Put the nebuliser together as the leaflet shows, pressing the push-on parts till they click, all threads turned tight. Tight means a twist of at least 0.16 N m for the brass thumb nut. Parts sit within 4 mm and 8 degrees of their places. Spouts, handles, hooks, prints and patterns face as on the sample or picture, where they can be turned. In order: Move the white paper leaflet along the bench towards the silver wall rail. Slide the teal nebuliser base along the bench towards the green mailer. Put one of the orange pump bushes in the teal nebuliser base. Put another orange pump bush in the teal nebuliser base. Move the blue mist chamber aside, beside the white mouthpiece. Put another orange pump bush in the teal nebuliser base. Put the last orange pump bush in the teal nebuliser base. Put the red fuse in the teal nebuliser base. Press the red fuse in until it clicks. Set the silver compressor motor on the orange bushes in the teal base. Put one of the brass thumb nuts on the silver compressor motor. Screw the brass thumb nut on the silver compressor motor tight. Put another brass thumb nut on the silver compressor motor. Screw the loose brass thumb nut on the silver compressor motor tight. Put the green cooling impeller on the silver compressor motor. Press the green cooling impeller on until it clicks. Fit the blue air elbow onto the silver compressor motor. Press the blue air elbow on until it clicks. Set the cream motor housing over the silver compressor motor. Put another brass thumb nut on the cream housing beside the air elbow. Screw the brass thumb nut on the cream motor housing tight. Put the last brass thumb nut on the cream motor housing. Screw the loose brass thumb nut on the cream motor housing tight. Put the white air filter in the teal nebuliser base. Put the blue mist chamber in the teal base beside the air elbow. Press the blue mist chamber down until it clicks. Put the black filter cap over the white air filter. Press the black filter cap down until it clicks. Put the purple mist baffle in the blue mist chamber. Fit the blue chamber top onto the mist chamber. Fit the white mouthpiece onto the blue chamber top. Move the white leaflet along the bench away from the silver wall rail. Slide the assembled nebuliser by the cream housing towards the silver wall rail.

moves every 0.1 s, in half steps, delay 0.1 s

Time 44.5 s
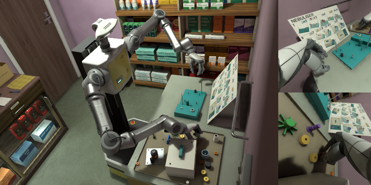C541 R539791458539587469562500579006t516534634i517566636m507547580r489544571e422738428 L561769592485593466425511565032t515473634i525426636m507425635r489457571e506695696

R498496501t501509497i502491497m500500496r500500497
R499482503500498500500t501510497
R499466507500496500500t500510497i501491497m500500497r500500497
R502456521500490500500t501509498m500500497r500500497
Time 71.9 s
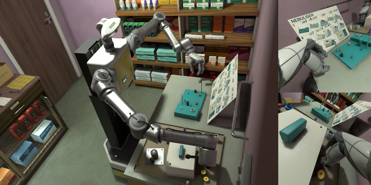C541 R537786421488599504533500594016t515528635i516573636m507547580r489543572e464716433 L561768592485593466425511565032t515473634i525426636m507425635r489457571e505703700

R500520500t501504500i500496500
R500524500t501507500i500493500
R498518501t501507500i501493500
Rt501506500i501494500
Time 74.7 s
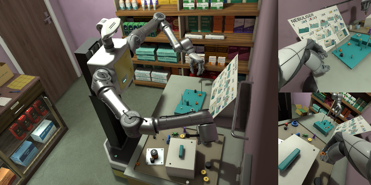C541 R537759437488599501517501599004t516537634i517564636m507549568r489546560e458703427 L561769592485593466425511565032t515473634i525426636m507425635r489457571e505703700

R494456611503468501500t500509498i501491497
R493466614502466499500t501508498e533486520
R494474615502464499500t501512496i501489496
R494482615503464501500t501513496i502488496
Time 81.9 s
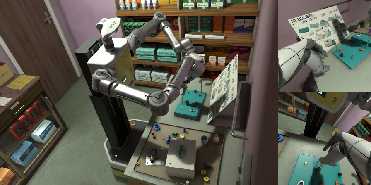C541 R525758532493599491427501569016t515529634i517573636m507547579r489543571e490708459 L561769592485593466425511565032t515473634i525426636m507425635r489457571e505703700

R432482408502530499500e407490394
R429494407504532499500
R429500407504532499500
R429506407502532499500
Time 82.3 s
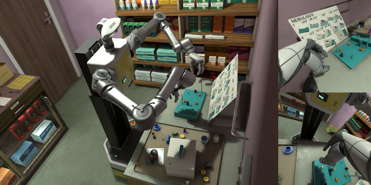C541 R512754514493600495444501583016t515529634i517573636m507547580r489543571e471705437 L561769592485593466425511565032t515473634i525426636m507425635r489457571e505703700

R429510407500530500500
R430512409502530499500e372484437
R430516409502530499500e369476446
R432518410501530497500
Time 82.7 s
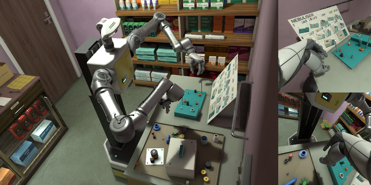C541 R498756495494600497463500593016t515529634i517573636m507547580r489543571e445704421 L561768592485593466425511565032t515473634i525426636m507425635r489457571e505703700

R432522410499530498500
R432522410499530498500
R431526411499530498500
R431528411501530497500
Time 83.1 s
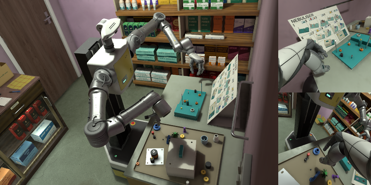C541 R482761474495600499487500599016t515529634i517573636m507547580r489543571e418698414 L561768592485593466425511565032t515473634i525426636m507425635r489457571e505703700

R433530412501530497500
R434532414499530498500
R434534414497528499500
R434536416499528498500
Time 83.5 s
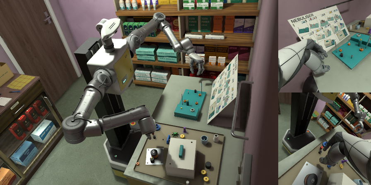C541 R469768456497600501508500600016t515529634i517573636m507547580r489543571e394689415 L561768592485593466425511565032t515473634i525426636m507425635r489457571e505704700

R434538416499528498500
R436540419499528498500
R439542422497526499500
R446542430497524499500
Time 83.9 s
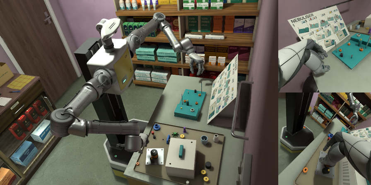C541 R456776439499600501528499596016t515529634i517573636m507547580r489543571e381680420 L561768592485593466425511565032t515473634i525426636m507425635r489457571e505704699

R456538444497520499500
R472534464497512499500
R485530482497506499500
R493518494
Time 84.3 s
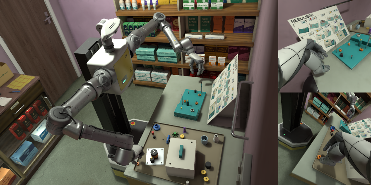C541 R448784429500600500539500592016t515529634i517573636m507547580r489543571e378678421 L561768592485593466425511565032t515473634i525426636m507425635r489457571e505704699

hold
R498498501500500500500
R499498503
hold
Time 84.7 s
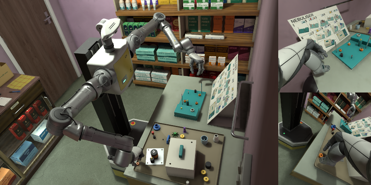C541 R448786428500600500540500592016t515529634i517573636m507547580r489543571e378679421 L561768592485593466425511565032t515473634i525426636m507425635r489457571e505704699

hold
hold
R499498503
hold
R499498503
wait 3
R501510502
R501522502t501503500i500497500
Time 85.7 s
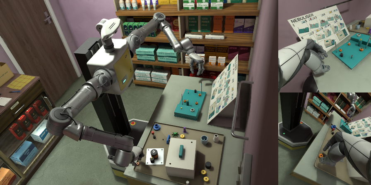C541 R448786428500600500540500592016t515529634i517573636m507547580r489543571e378679421 L561768592485593466425511565032t515473634i525426636m507425635r489457571e505704699

R501526502t501506500i500494500
R498520501
Rt501505500i500494500
R498502501t500502499i500496499
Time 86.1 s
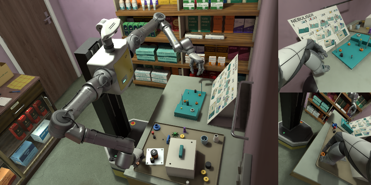C541 R448790428500600500540500592009t516533634i517569636m507547580r489543571e379682420 L561768592485593466425511565032t515473634i525426636m507425635r489457571e505704699

Rt501507498i501491498m500500499r500500499
Rt501512496i502487496m500500496r500500497
Rt501515496i502486496
Rt501512496i502489496m500500497r500500497
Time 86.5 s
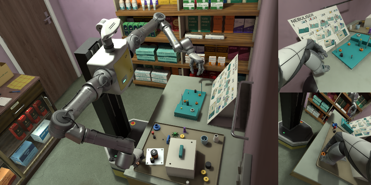C541 R448791428500600500540500592004t516536634i517564635m507547578r489543569e379682420 L561768592485593466425511565032t515473634i525426636m507425635r489457571e505704699

Rt500506499i500495499m500500497r500500497e507496497
Rt500506499m500500497r500500497
Rt500506499m500500497r500500497e512490498
Rt500506498i501494498m500500497r500501498
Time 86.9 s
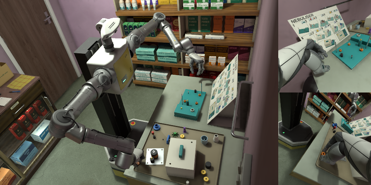C541 R449790428500600500540500592005t516536634i517565636m507547574r489543566e380681420 L561768592485593466425511565032t515473634i525426636m507425635r489457571e505703699

Re510494498
Rt500504499i501496499r500502499
Rt500506498i501495498r500501500e512494498
Rt500506498e516490498
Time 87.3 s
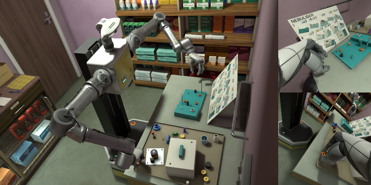C541 R448791428500600500540500592005t516535634i517565636m507548572r489545563e382680419 L561768592485593466425511565032t515473634i525426636m507425635r489457571e505703699

Rt501507498i501494498
Rt500506499m500500499r500500499e515490499
Rt500506499
Rt500506498e516490498
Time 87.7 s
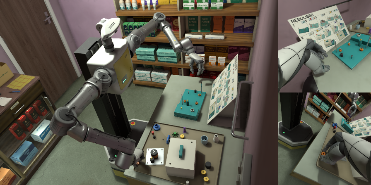C541 R448791428500600500540500592005t516536634i517565635m507548571r489545564e384678419 L561768592485593466425511565032t515473634i525426636m507425635r489457571e505703699

Rt500506498
Rt500506498e521486499
R497496503t500506499
R498484507
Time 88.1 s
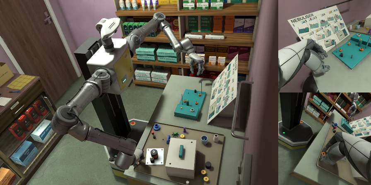C541 R448790428501600500540500592005t516536634i517565635m507548571r489545563e386676419 L561768592485593466425511565032t515473634i525426636m507425635r489457571e505703699

R497474516t500506499
R503468537500498500500t500506498
R513468557500496500500t500506498
R525468578500496500500
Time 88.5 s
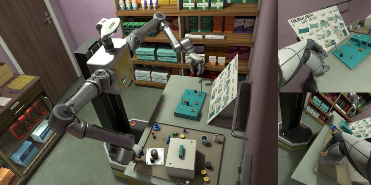C541 R449786433500600500539500592005t516536634i517565635m507548571r489545563e383674421 L561768592485593466425511565032t515473634i525426636m507425635r489457571e505703699

R534468592500496500500
R539470601500496500500
R545472603502496499500t500506498e541492491
R549474603502496499500t501508498i501492498m500501499r500501499
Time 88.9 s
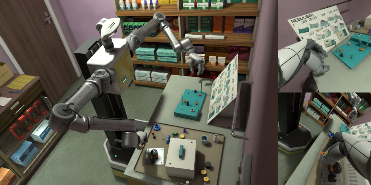C541 R456780452500600499536501593005t516536634i517565635m507548571r489545563e384673421 L561768592485593466425511565032t515473634i525426636m507425635r489457571e505703699

R548476595t501509497i501491497m500501498
R539482577502498499500t501511497i501489496m500501498r500501498
R530488559t501512497i502488496m500500498e557488494
R524492549501498497500t501513496i502487496e568474500
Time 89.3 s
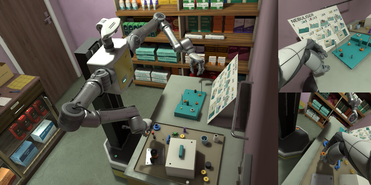C541 R465776468499600500535501594004t516536634i517565635m507549569r489546562e395671419 L561769592485593466425511565032t515473634i525426636m507425635r489457571e505703699

R525492550501498497500t501512496i502488496e601438514
R533488560502498499500t501508498i501492498e656396542
R545484571500498500500t500505499i501494499e688386571
R553484580t500507498i501492498e684408587
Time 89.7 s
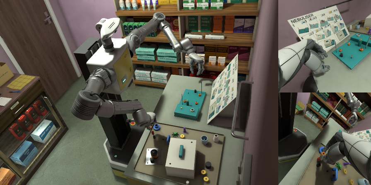C541 R472774481500600501533499594004t516537634i517565635m507548568r489546561e417659422 L561768592485593466425511565032t515473634i525426636m507425635r489457571e505703699

R556484592t500509498i501490497
R559484595t501510497i502489496
R559486595t501512497i502488496
R563488594t501513496i502487496
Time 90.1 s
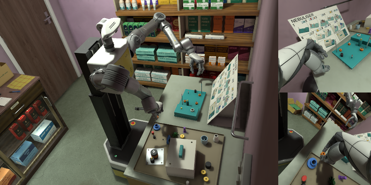C541 R484771499500600500533501594004t516536634i517565635m507548568r489546561e450644440 L561769592485593466425511565032t515473634i525426636m507425635r489457571e505703699

R565490593t501513496
R566490593t501513496
R569490594t501512496i502487495
R570492591t501512496
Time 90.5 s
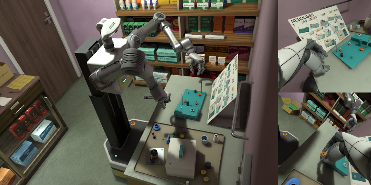C541 R498769518499600500533501594004t516537634i517565636m507548568r489546561e469640460 L561769592485593466425511565032t515473634i525426636m507425635r489457571e505703699

R570494591t501511497i502488496
R571496589t501513496i502488496
R573498588t501513496
R576500585t501513496i502487496
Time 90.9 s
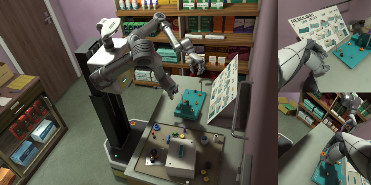C541 R513768536499600500533501594004t516537634i517564635m507548568r489546561e481641477 L561769592485593466425511565032t515473634i525426636m507425635r489457571e505703699

R578504584t501513496
R581508579t501513496
R580516573t501513496
R574522562501500497500t501513496
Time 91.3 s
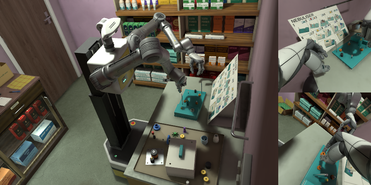C541 R529770553499600500533500595004t516537634i517564635m507548568r489546561e490647490 L561768592485593466425511565032t515473634i525426636m507425635r489457571e505703699

R562530547t501513496
R545534528t501513496
R528534511t501513496
R511526502t500513496
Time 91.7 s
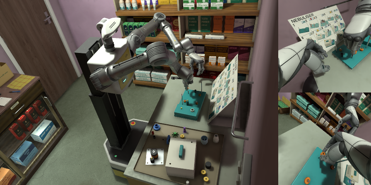C541 R541777562499600500532500595004t516537634i517565635m507548568r489546561e497658497 L561769592485593466425511565032t515473634i525426636m507425635r489457571e505703699

Rt500513496
R499500498t500513496
Rt500513496
Rt500513496
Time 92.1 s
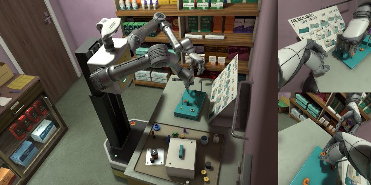C541 R542779562500600500533500595004t516537634i517565635m507548568r489546561e498661497 L561768592485593466425511565032t515473634i525426636m507425635r489457571e505703699

Rt500513496
Rt500513496
R497498497t500513496
Rt500513496
R497498497t500513496
Rt500513496
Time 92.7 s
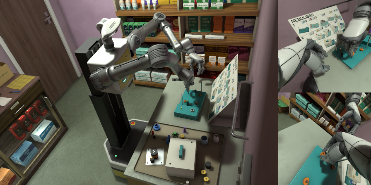C541 R542779562500600500533500595004t516537634i517565635m507548568r489546561e498661497 L561768592485593466425511565032t515473634i525426636m507425635r489457571e505703700

Rt500513496
R496500500t500513496
R495504498t500513496
R495510498t500513496
R497514497t500513496
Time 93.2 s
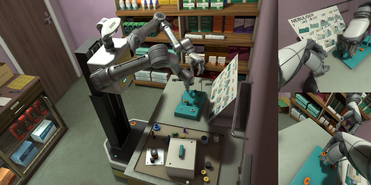C541 R542780562500600500533500595004t516537634i517565635m507548568r489546561e498661497 L561768592485593466425511565032t515473634i525426636m507425635r489457571e505703699

R497516499t500513496
R497516499t500513496
R496516500t500513496
R497514499t500513496
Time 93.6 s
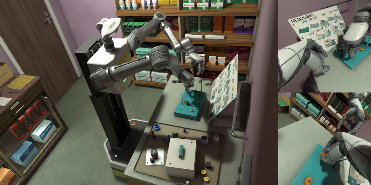C541 R542783562500600500533500595004t516537634i517565635m507548568r489546561e499664498 L561768592485593466425511565032t515473634i525426636m507425635r489457571e505703699

R497514499t500513496
R497514499t500513496
R497514499502500499500t500513496
Rt500512496
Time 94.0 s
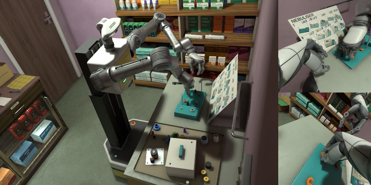C541 R542787562500600500533500595004t516537634i517565635m507548568r489546561e500666498 L561768592485593466425511565032t515473634i525426636m507425635r489457571e505703700

Rt500512496
Rt500513496
Rt500513496
Rt500510497i502490497
Rt500503499i501497499
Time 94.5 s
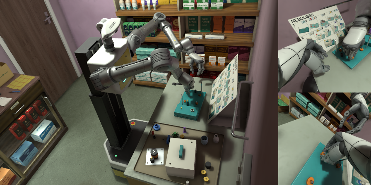C541 R542788562500600501533499595004t516537634i517565635m507548568r489546561e500668498 L561768592485593466425511565032t515473634i525426636m507425635r489457571e505703699

Rt500499500i500501500
hold
Rt500499500i499501500
hold
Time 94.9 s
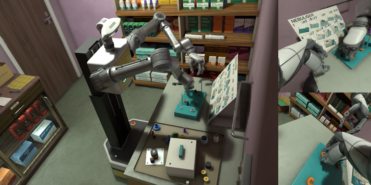C541 R542788562500600501533499595006t516535634i517566636m507548568r489546561e500667498 L561768592485593466425511565032t515473634i525426636m507425635r489457571e505703699

Rt500497500i500503500
Rt499494500i499507500m500499503r500499503
Rt499494500i499507500m500500505r500498506
Rt499495500i499506500m500497506r500497507
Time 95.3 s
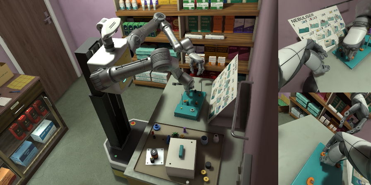C541 R542788562500600501533499595010t516533634i517569635m507548568r489546561e500667498 L561768592485593466425511565032t515473634i525426636m507425635r489457571e505703699

Ri500504500m500499507r500498507
Rm500501505
Ri500501500m500501504r500500503
Rm499501504
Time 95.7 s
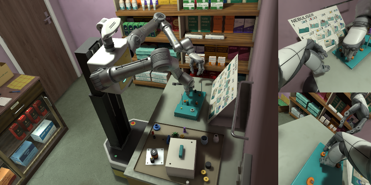C541 R542788562500600501533499595017t515528634i516575635m507546576r489543570e500667498 L561768592485593466425511565032t515473634i525426636m507425635r489457571e505703699

Rt501506499i501494499m499500502
Rt501511498i502488498m500500498r500500497
Rt501514497i502486497
Rt501511497i501489497m500500497r500500497
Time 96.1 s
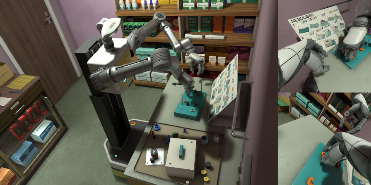C541 R542788562500600501533499595006t516535633i518567634m507547578r489543569e500667498 L561768592485593466425511565032t515473634i525426636m507425635r489457571e505703699

Rt498492502i498506502m500500502r500500503
Rt498490502i498508502
Rt498489502i498508502
R497494499t499495501m500500502
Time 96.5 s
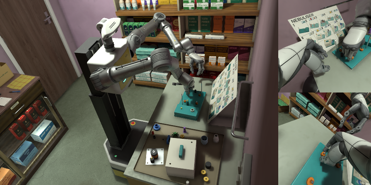C541 R542788562500600501533499595011t515532634i516570635m507547578r489543571e500667498 L561768592485593466425511565032t515473634i525426636m507425635r489457571e505703699

R497482499
R495464498t500501500i500499500
R488444492500502500500t500502499
R478432481501504502500t501502499i501498499
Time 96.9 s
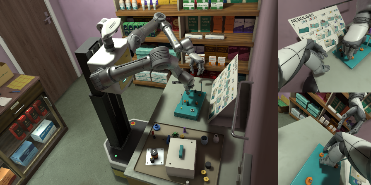C541 R542784561500600501533499594018t515527635i516574636m507547580r489543571e499665497 L561769592485593466425511565032t515473634i525426636m507425635r489457571e505703699

R465426464501506504500
R451426450502508506500t500501500
R438434438500510506500
R432442431501510508500
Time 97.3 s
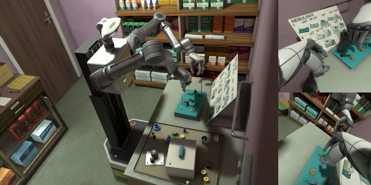C541 R536770555499600502536499593015t515529634i517572635m507547580r489543571e492651491 L561768592485593466425511565032t515473634i525426636m507425635r489457571e505703699

R429452428501510508500
R430462428503512507500
R434474433503512507500
R442486442501510508500
